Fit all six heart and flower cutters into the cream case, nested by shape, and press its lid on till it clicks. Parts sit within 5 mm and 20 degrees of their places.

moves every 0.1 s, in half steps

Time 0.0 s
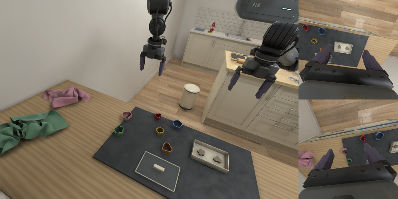C537 R509582416500600500591500460094e516486484 L602569366500600500591500460094e675543411

hold
B501498499
B505493497
B511486494
B517479491
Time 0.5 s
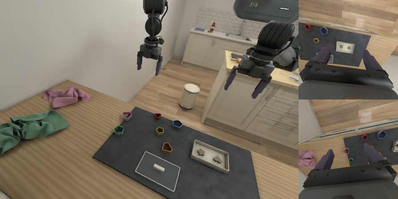C537 R504582417500600500591500458094e513486484 L596569366500600500591500458094e671543410

B522473488
B526467485
B529462482
B533457480
B536453479
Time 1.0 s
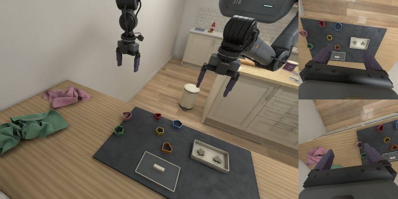C537 R475582421500600500588500453094e490486487 L563569364500600500588500452094e643543404

B538450478
B540448477
B541446476
B542446476
B541446476
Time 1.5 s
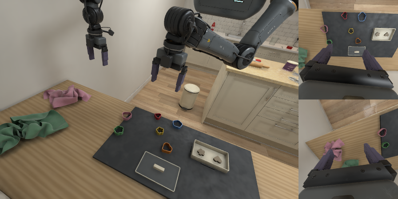C537 R433582431500600500583500445094e455486495 L517569366500600500583500445094e600543398

B540447476
B539449477
B537453478
B533457480
B530461483
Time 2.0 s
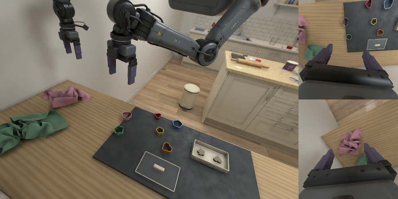C537 R398582443500600500578500438094e424486505 L475569371500600500578500438094e560543396

B526466485
B522472487
B517478490
B512484493
B507491496
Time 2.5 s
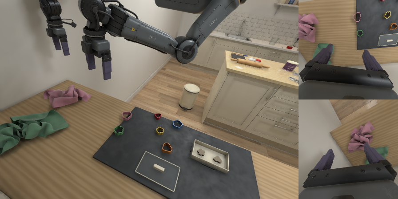C537 R380581450500600500576500435094e408486512 L455569375500600500576500435094e539543397

hold
hold
hold
hold
hold
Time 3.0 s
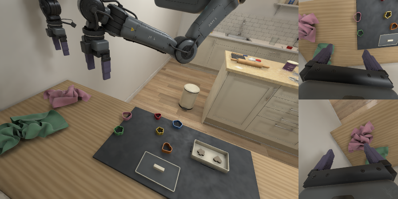C537 R381582450500600500576500435094e407486512 L455569375500600500576500435094e538543397

hold
L517522498500504500464
L537546496500510500500
L558572493500514500500
L571590493500518500500
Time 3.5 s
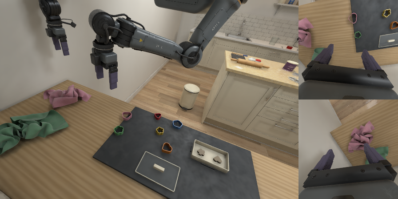C537 R380582450500600500576500435094e407486512 L464581374500600500570500429081e546548399

L579598491500520500500
L582596489500522500500
L586592489500524500500
L594586489500526500500
L603574489500528500500
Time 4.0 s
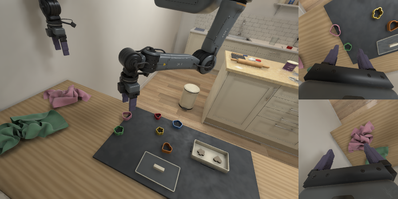C537 R380582450500600500576500435094e407486512 L489607371500600500552500414058e569557408

L607566488500530500500
L612558485500532500500
L612554485500532500500
L603556487498528499500
L588558489498520499500
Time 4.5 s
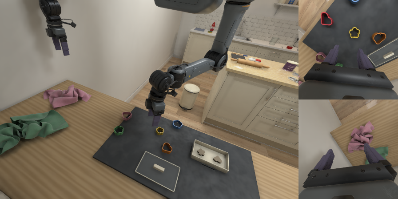C537 R381582450500600500576500435094e407486512 L519623368500600500525500403058e589558421

L567554491500512500500
L545546496
L521526498
hold
hold
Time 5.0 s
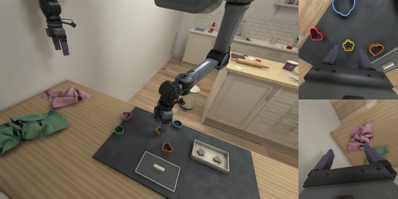C537 R381582450500600500576500435094e407486512 L527631367500600500522500402058e594557425

hold
L502514501500502500500
L504528501500504500500
L503530503500504500500
L501528502
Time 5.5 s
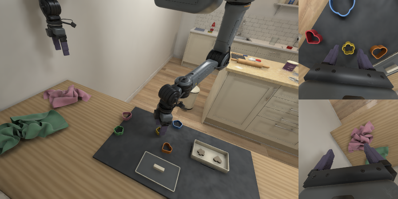C537 R381582450500600500576500435094e407486512 L528636367500600500520500402058e594557424

L502526501500502500500
L500522500
L500514500
hold
hold
hold
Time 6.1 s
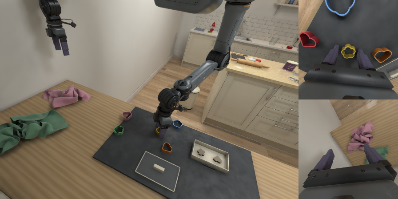C537 R380582450500600500576500435094e407486512 L528641367500600500519500402058e593557423

L500500500500500500460
L500500500500500500460
L500500500500500500460
L500500500500500500460
L500500500500500500460
hold
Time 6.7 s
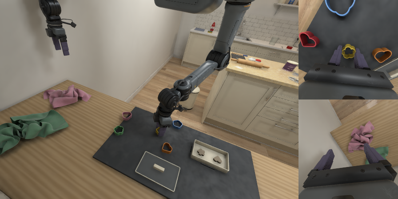C537 R380582450500600500576500435094e407486512 L528641367500600500519500402039e593557423

L500488500
L500466500
L507450498
L517442492500504500500
L540450476500508500500
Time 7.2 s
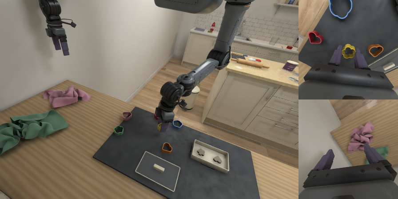C537 R380582450500600500576500435094e407486512 L530631366499600500518500402039e595557426

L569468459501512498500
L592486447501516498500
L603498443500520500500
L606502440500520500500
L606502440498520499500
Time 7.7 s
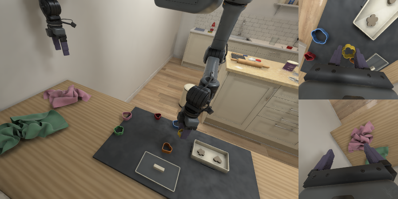C537 R381582450500600500576500435094e407486512 L554627353499600501502501400039e591556433

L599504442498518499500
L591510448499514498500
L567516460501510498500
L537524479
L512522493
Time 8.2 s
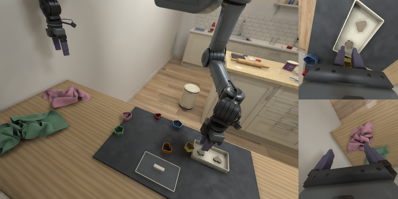C537 R381582449500600500576500435094e407486512 L575630341500600501490500401017e588557426

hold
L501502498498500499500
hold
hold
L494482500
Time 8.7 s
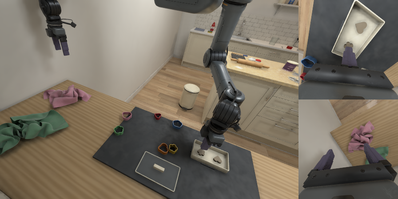C537 R381582450500600500576500435094e407486512 L575632341500600500490500401000e590557426

L481468501500496500540
L443478503500486500540
L405496505500478500540
L386504508500476500540
L388506506500476500540
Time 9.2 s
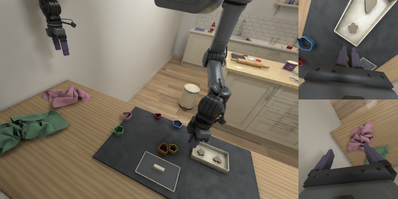C537 R380582450500600500576500435094e407486512 L557628342500600500504500400022e588558424

L412514505500482500536
L443522503500492500500
L474516503
L491504502501498502500
hold
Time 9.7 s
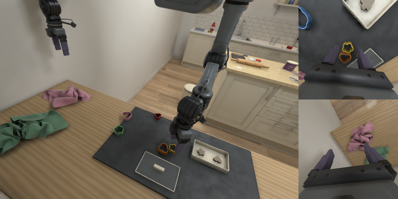C537 R381582450500600500576500435094e407486512 L543631342500600500513500401058e587558418

hold
L498514499500502500500
L496528499
L496532499
L496528499
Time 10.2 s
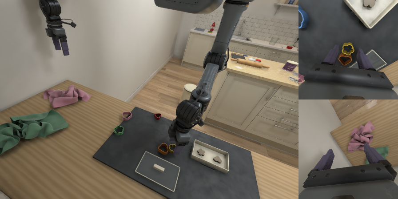C537 R380582450500600500576500435094e407486512 L542636342500600501513501401058e587558417

L498526499
L500522500
L502512501
L500504500
hold
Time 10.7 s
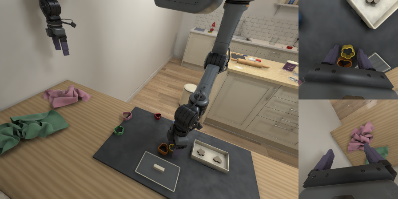C537 R380582450500600500576500435094e407486512 L542641342500600500513500401058e587558415

hold
L500500500498500499460
L500500500498500499460
L502500501500500500460
L500500500
L500500500500500500460
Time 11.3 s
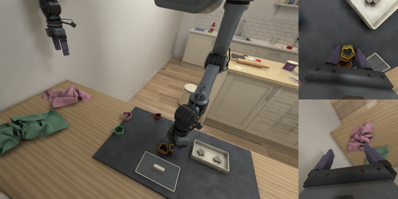C537 R380582450500600500576500435094e407486512 L542641342500600500513500401047e588558415

L500500500500500500460
L500496500
L499480502
L500462500
L509450498500498500500
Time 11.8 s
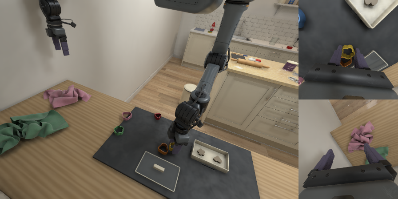C537 R380582450500600500576500435094e407486512 L542636342500600500513500401039e588558417

L521446498500492500500
L549458497500482500500
L576474496502472501500
L597488494502464501500
L604500493501460498500
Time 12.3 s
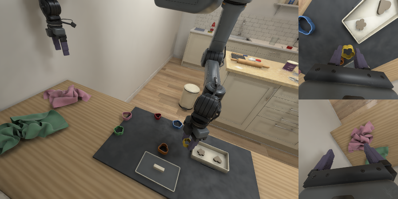C537 R380582450500600500576500435094e407486512 L558627341499600500533501406039e586557426

L595510493499466498500
L578516495498476499500
L547522496500488500500
L519524499
L505514497
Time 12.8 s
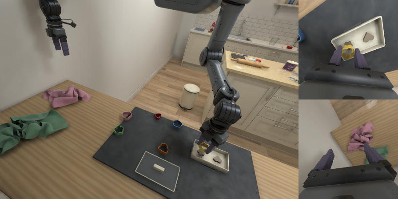C537 R380582450500600500576500435094e407486512 L575631340499600500550500413039e586557428

L502504501
hold
hold
L500510500
L500518500
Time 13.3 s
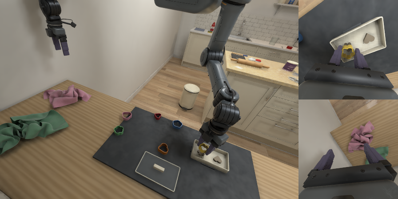C537 R380582450500600500576500435094e407486512 L576633341500600500550500413039e586557428

L500520500500498500500
L499520502
L499514502
L500510500
L500506500
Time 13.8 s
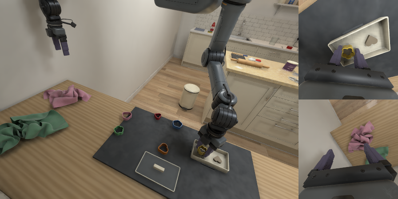C537 R380582450500600500576500435094e407486512 L576637341500600500551500414039e588557426

L500506500
hold
hold
hold
L500506500
L500512500500500500515
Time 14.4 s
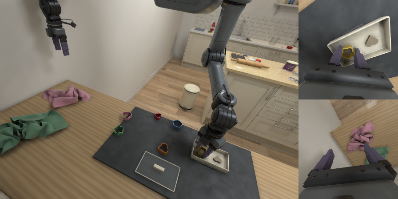C537 R380582450500600500576500435094e407486512 L576638341500600500551500414039e588557426

L500508500500500500505
hold
hold
hold
hold
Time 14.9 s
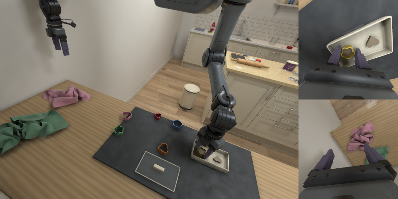C537 R380582450500600500576500435094e407486512 L576639341500600500551500414044e588557426

hold
hold
L500480500
L498458501
L491446510500498500500
L479448523501494498513
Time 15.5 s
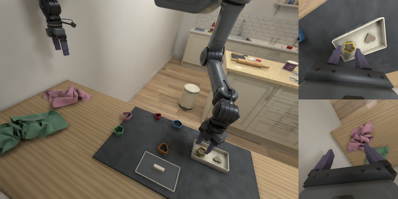C537 R380582450500600500576500435094e407486512 L574630342500600500552500415044e586557429

L455468550501486498500
L434488573500478500500
L424500587500474500500
L422502586500474500500
L420502586499474502500
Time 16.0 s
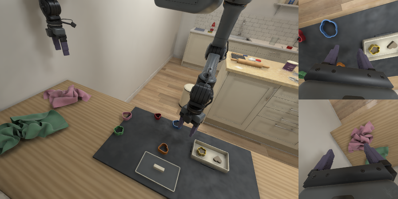C537 R381582450500600500576500435094e407486512 L557627361501600500567499426057e596553440

L418502585501474502500
L420502588502474501500
L420502588500474500500
L422502588500474500500
L425504583501476502500
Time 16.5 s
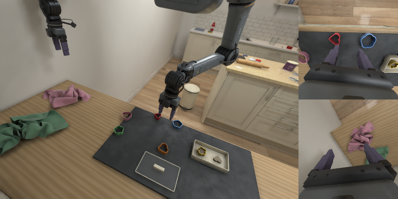C537 R381582450500600500576500435094e407486512 L533628387501600499585499448057e608552433

L443514563501484502500
L464520542
L480514519500498500500
hold
L500500500
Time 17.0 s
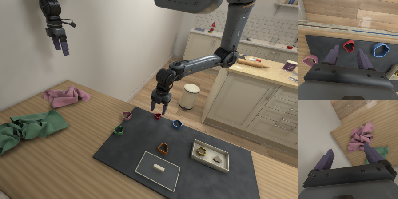C537 R380582450500600500576500435094e407486512 L526631395500600499588499453057e605554429

hold
L500502500
L500514500
L502528501
L502530501
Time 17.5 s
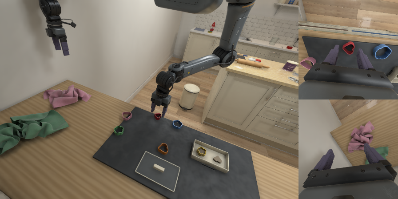C537 R381582450500600500576500435094e407486512 L526635395500600500588500452057e604554431

L500528500
L501526498
L500522500
L500512500
hold
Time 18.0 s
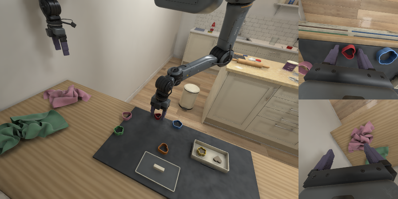C537 R380582450500600500576500435094e407486512 L526641395500600500588500452057e601554433

L500500500
hold
L500500500502500501460
L500500500502500501460
L500500500500500500460
L500500500500500500460
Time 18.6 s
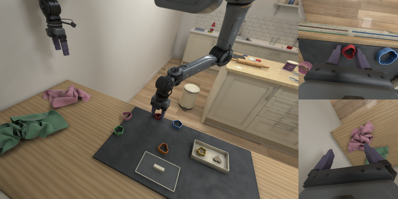C537 R380582450500600500576500435094e407486512 L526641395500600500588500452038e601554433

L500500500500500500461
hold
L500496500
L500478500
L501460498
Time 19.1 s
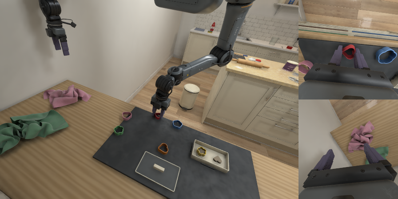C537 R380582450500600500576500435094e407486512 L526639395500600500588500452037e602554433

L509448490500506500500
L522444479500514500500
L545458458500530500500
L565478437500546500500
L579492426500554500500
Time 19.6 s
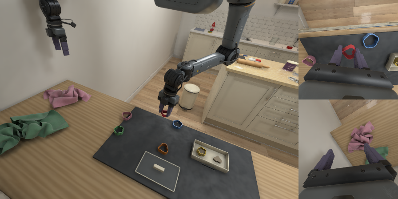C537 R380582450500600500576500435094e407486512 L533627388499600500578500438037e608552435

L586498422501556498500
L587500418499558498500
L588502416498558499500
L589502417498558499500
L589502419498558499500
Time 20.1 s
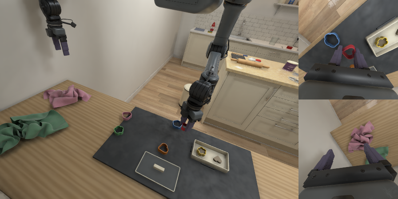C537 R380582450500600500576500435094e407486512 L560627364499600500528500404037e596552444

L589502417501560498500
L588500416501560498500
L587500418498558499500
L586502422498556499500
L575510432501546498500e510508428
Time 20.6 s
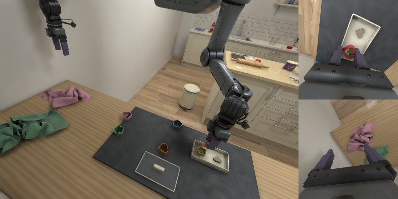C537 R380582450500600500576500435094e407486512 L584627342500600500472500404037e587557427

L557520443501530498500
L534528468500516500500
L516528488
L502518499
hold
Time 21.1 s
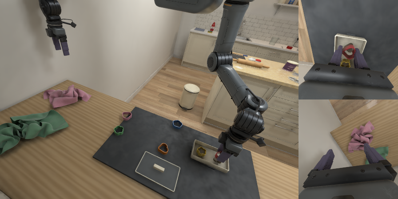C537 R381582450500600500576500435094e407486512 L593634334500600501458500409037e593557417

L500500500
hold
L500502500
L499510498500498500500
L499520498498496499500
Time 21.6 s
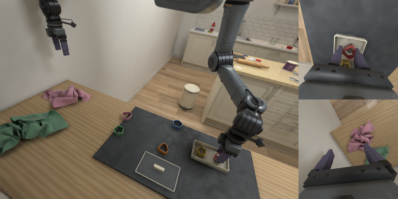C537 R380582450500600500576500435094e407486512 L593635333500600500459500409037e594557417

L501516498
L499510502
L500506500
L500506500
L500504500
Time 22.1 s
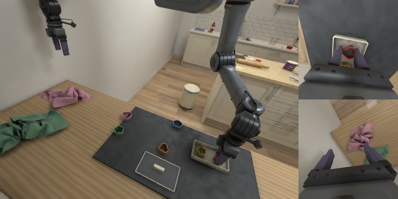C537 R381582450500600500576500435094e407486512 L593638333500600499460500408037e596557417

hold
hold
L500506500
L500512500500500500514
L502508501500500500506
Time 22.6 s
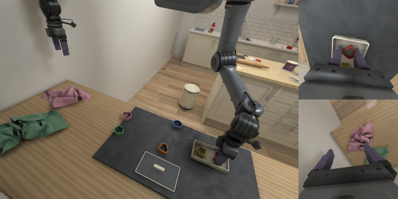C537 R380582450500600500576500435094e407486512 L593639333500600500460500408037e597557416

hold
hold
hold
hold
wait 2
L498478499
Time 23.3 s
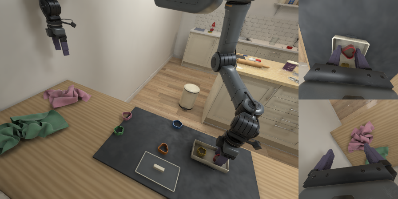C537 R381582450500600500576500435094e407486512 L593639333500600500460500408043e597557416

L496454501
L482446503500496500500
L464450511502492501521
L428468520502486501500
L395488527500480500500
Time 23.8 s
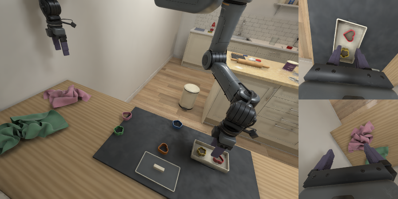C537 R380582449500600500576500435094e407486512 L580627336500600500468500405043e587558421

L381500531501478498500
L379502531500478500500
L379502531500476500500
L379502533502476501500
L381500531501478502500
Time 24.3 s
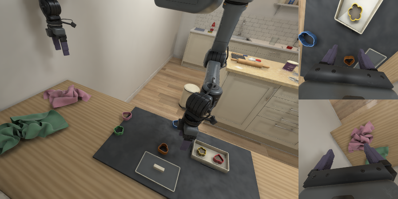C537 R380582450500600500576500435094e407486512 L547627345501600500490500401064e589558423

L379500531499478502500
L379502531500478500500
L379500531500478500500
L379500531499476502500
L381500531499476502500
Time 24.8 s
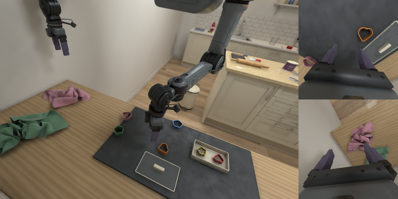C537 R380582450500600500576500435094e407486512 L516628352500600500510500400064e582558413

L379500531500478500500
L379500531500478500500
L379500531501478502500
L386504531501478502500
L411512523500486500500
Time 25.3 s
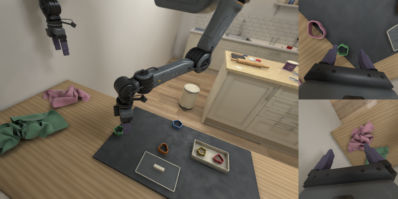C537 R380582450500600500576500435094e407486512 L481629361500600500533500406064e560554404

L442518515500494500500
L473514507
L493506502499498502500
L500500500
hold
